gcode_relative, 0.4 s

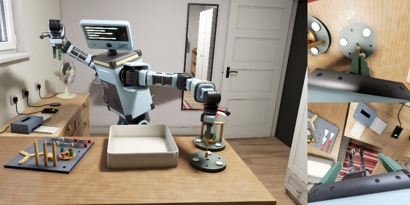R 411 -132 490, 0 0 -100, 0 -100 0, 110. L -79 816 162, 0 0 -100, 82 58 0, 4. Base. Camera 864 1630 666, -56 -78 -27, -82 58 3

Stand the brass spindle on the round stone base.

T2 G91 G1 X-10.8 Y0.6 Z-5.4 A0.0 B0.0 C0.0 S0.0
